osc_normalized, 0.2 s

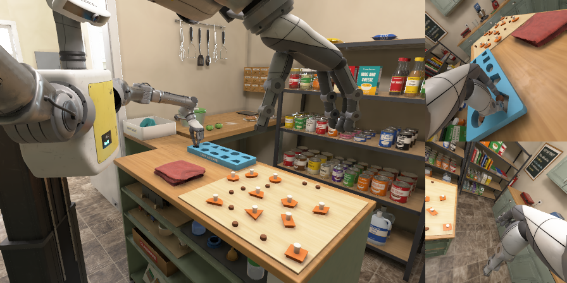R 532 -414 436, 0 0 -100, 100 0 0, 104, tips 9 -10 133, 25 112 135, 7 113 135, -11 113 131. L 419 730 59, 3 -4 -100, -58 81 -5, 6, tips 16 -33 134, 17 -64 136, 7 -47 75, -11 -44 67. Base. Camera 363 -772 515, 10 95 -28, 99 -10 0

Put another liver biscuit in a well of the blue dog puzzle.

[0.000, 0.000, 0.000, 0.000, 0.000, 0.000, -1.00, 0.000, 0.000, 0.000, 0.000, 0.000, 0.000, 0.000, 0.000, 0.000, 0.000, 0.000, 0.000, 0.004, -0.002, -0.065, 0.000, 0.000, 0.000, 1.00, 0.000, 0.000, 0.000, 0.000, 0.000, 0.000, 0.000, 0.000, 0.000, 0.000, 0.000, 0.000, 0.000, 0.000, 0.000]
